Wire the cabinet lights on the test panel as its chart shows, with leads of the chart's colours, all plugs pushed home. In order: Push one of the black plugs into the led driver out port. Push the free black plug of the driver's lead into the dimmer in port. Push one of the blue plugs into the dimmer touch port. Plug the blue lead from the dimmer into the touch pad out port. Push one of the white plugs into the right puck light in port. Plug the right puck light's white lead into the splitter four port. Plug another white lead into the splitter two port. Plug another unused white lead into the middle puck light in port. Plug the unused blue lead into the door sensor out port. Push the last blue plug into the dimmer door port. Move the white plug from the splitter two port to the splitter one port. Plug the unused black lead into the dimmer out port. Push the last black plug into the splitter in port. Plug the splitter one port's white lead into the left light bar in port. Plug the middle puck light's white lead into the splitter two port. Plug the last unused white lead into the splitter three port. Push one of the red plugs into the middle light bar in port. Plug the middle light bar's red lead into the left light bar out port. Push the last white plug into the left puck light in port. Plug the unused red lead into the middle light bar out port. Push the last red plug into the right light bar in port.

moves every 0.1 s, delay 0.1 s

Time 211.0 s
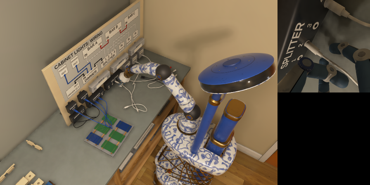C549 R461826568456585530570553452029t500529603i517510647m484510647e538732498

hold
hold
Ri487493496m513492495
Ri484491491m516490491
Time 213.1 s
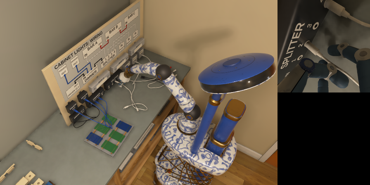C549 R461826568456585530570553452030t500528601i516509644m481510644e538732498

Ri500500502m502500502
Rm501500502
hold
Rt500501501
hold
Rt500501502
R499500500t500500501
R497500500
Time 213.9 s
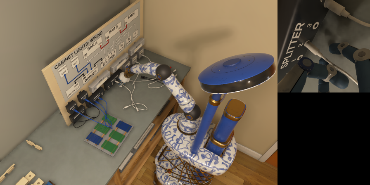C549 R461826568456585530570553452029t500529602i516509646m484510647e538732498

R494500499500499500500
R493499499
R494500499
R497500500
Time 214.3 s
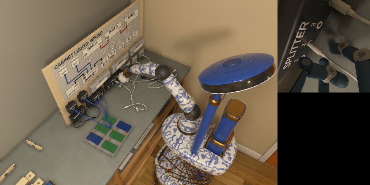C549 R459826568456585529570553453028t500528602i516509646m484510647e536733498

hold
hold
hold
Ri492496501m508495501
Ri484491491m516491491
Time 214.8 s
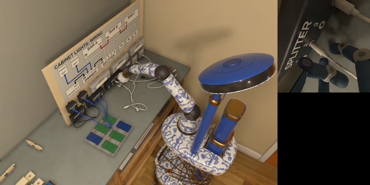C549 R458826568456585530570553453028t500528602i516509646m484510647e536733498

Ri484491491m516491491
Ri484491490m515491490
Ri484493489m516493489
Ri483495489m517494489
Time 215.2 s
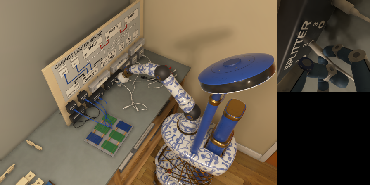C549 R458826567456585529570553453015t500528603i508502643m491503643e536733498

Rm517495489
Rt500500498
hold
hold
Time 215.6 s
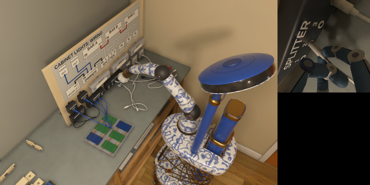C549 R458826567456585529570553453014t500528601i507502642m492502643e536734498

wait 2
R501498499
R504498498
R506498496
R508498495
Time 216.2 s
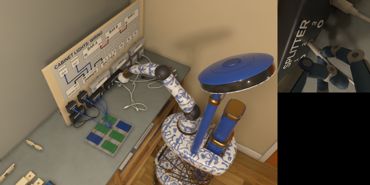C549 R459826567456585530570553453012t500528601i506501641m493501642e537733498

R509497494t500500502
R510498493t500500499
R510499494
R506499496
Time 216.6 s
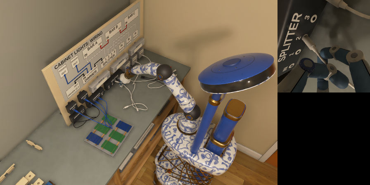C549 R463826564456585530570553453010t500528600i505499640m495500641e540730497

hold
Rt500500501
hold
Rt500500502
Rt500500502
hold
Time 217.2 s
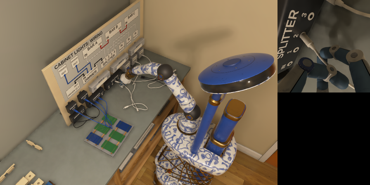C549 R464826564456585530570553453010t500528602i505499640m495500641e540730497

hold
Rt500500498
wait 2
Ri512511507m489510506
hold
